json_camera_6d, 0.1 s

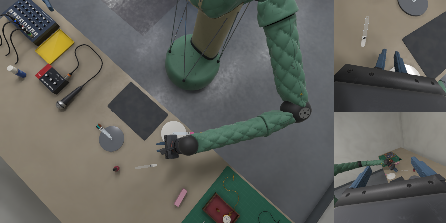R -321 -363 613, 50 86 -9, -86 50 -7, 110. L -41 187 994, -64 18 75, -6 -98 19, 22. Camera 1071, 1 -19 -98
{"right": {"position": [-0.321, -0.363, 0.613], "rotation": [0.019, -0.117, -0.993, -0.865, 0.497, -0.075], "gripper": 0.110}, "left": {"position": [-0.041, 0.187, 0.994], "rotation": [-0.767, -0.074, -0.637, -0.061, -0.980, 0.187], "gripper": 0.022}}

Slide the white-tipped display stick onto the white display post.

{"right": {"position": [-0.321, -0.365, 0.613], "rotation": [0.019, -0.119, -0.993, -0.865, 0.496, -0.076], "gripper": 0.110}, "left": {"position": [-0.083, 0.223, 0.986], "rotation": [-0.748, -0.057, -0.661, -0.095, -0.977, 0.192], "gripper": 0.022}}
